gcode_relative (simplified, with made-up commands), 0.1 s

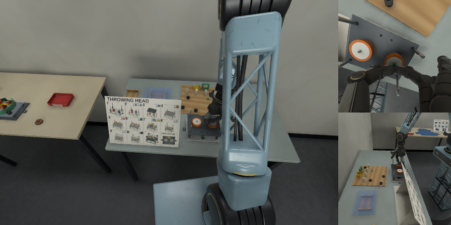R 526 -136 937, 0 0 -100, 17 -99 0, 0, tips 0 -12 157, 30 113 166, 0 7 160, -30 114 166. Base. Camera 15 194 1714, 61 -8 -79, -12 -99 0

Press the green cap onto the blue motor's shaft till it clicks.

G91 G1 X0.1 Y-0.2 Z-2.4
M100 (thumb) 0.0 8.0 -5.0
M100 (index) 0.0 -2.4 1.1
M100 (middle) 0.0 -12.0 -7.8
M100 (ring) 0.0 0.6 -1.0
